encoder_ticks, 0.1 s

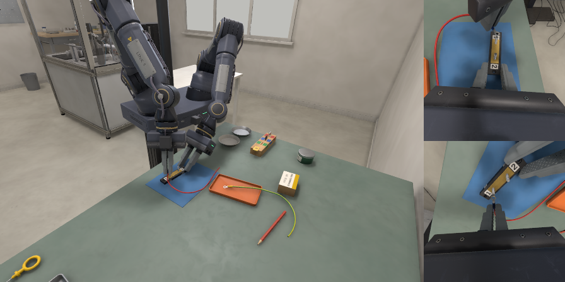R joints 10 27 -5 114 -63 30 80, 454 -355 54, 24 -24 -94, 67 74 -1, 4. L joints -37 71 -1 83 73 23 61, 437 -278 20, 3 -74 -67, -100 -4 0, 24. Torso joints 538. Camera 934 -650 489, -60 61 -51, 70 71 2
2165,2353,1996,3349,1330,2384,2955,4,1628,2858,2038,2991,2880,2305,2738,24,538

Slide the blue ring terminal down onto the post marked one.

2163,2357,1993,3350,1325,2379,2962,0,1628,2858,2038,2992,2880,2304,2737,0,538
